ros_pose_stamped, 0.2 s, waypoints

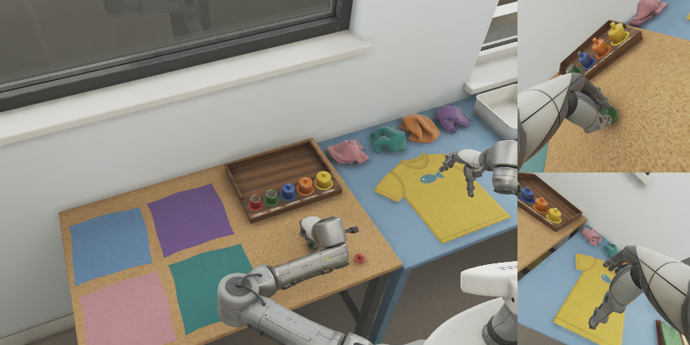R 549 -330 207, 0 0 -100, 100 0 0, 104, tips 9 -10 133, 25 112 135, 7 113 135, -11 113 131. L 622 125 27, 0 0 -100, -100 0 0, 6, tips 17 -39 134, 25 -63 134, 7 -59 135, -11 -43 66. Base. Camera -161 619 1338, 64 -25 -73, -38 -93 -2
right_pose: {position: {x: 0.5485, y: -0.3303, z: 0.2070}, orientation: {x: -0.707, y: -0.707, z: 0.000, w: 0.001}}
right_gripper: {position: 0.1037}
right_thumb: {thumb_x: 0.0088, thumb_y: -0.0100, thumb_z: 0.1331}
right_index: {index_x: 0.0249, index_y: 0.1122, index_z: 0.1349}
right_middle: {middle_x: 0.0065, middle_y: 0.1127, middle_z: 0.1353}
right_ring: {ring_x: -0.0114, ring_y: 0.1131, ring_z: 0.1313}
left_pose: {position: {x: 0.6216, y: 0.1249, z: 0.0267}, orientation: {x: -0.705, y: 0.709, z: 0.002, w: 0.001}}
left_gripper: {position: 0.0056}
left_thumb: {thumb_x: 0.0168, thumb_y: -0.0394, thumb_z: 0.1336}
left_index: {index_x: 0.0254, index_y: -0.0634, index_z: 0.1342}
left_middle: {middle_x: 0.0068, middle_y: -0.0590, middle_z: 0.1347}
left_ring: {ring_x: -0.0105, ring_y: -0.0435, ring_z: 0.0660}
base: {forward: 0.0000, left: 0.0000, turn_left: 0.000}

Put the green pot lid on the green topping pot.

right_pose: {position: {x: 0.5485, y: -0.3304, z: 0.2070}, orientation: {x: -0.707, y: -0.707, z: 0.000, w: 0.001}}
left_pose: {position: {x: 0.6216, y: 0.1249, z: 0.0269}, orientation: {x: -0.706, y: 0.709, z: 0.002, w: 0.001}}
left_gripper: {position: 0.0000}
left_thumb: {thumb_x: 0.0167, thumb_y: -0.0467, thumb_z: 0.1315}
left_index: {index_x: 0.0246, index_y: -0.0608, index_z: 0.1336}
left_middle: {middle_x: 0.0064, middle_y: -0.0534, middle_z: 0.1322}
left_ring: {ring_x: -0.0105, ring_y: -0.0440, ring_z: 0.0631}
base: {forward: 0.0000, left: -0.0001, turn_left: 0.000}
